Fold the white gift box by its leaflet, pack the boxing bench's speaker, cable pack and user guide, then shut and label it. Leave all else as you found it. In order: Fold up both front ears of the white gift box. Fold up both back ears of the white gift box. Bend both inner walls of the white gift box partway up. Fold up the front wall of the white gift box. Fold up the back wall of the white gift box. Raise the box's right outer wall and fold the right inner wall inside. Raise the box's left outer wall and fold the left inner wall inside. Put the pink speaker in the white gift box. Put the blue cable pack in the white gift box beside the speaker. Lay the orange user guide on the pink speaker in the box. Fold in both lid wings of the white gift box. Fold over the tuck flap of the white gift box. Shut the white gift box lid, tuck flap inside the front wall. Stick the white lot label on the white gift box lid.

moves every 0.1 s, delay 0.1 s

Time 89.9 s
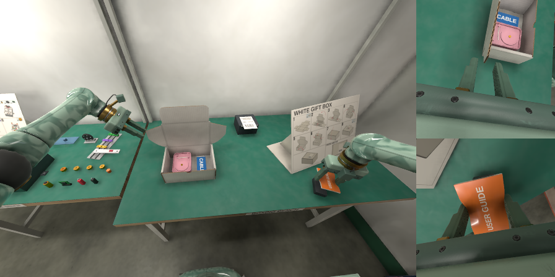C544 R618626321500600501595500469058e634548254 L431601360567574505509499400027e395558285

R452473506499495499500
R443482507500495500500
R440490508500495500500
R439493508500495500500
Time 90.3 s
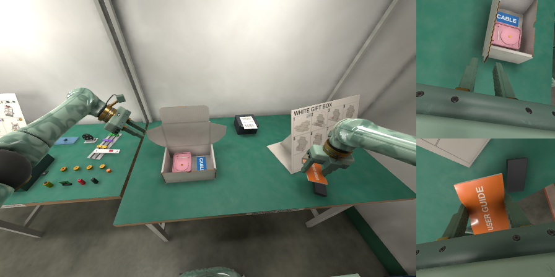C544 R594619324501600501597499476058e631550262 L431601360567574505509499400027e395558284

R438496508499495500500
R439497507499495501500e478509536
R438497507500495501500
R439497508500495500500
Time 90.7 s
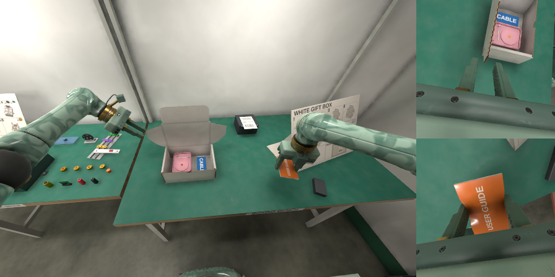C544 R571618327500600500598500482058e622554277 L431602360567574505509499400027e395558284

R438498508500495500500
R439499508500496500500
R439499507500495501500
R440500507501495501500
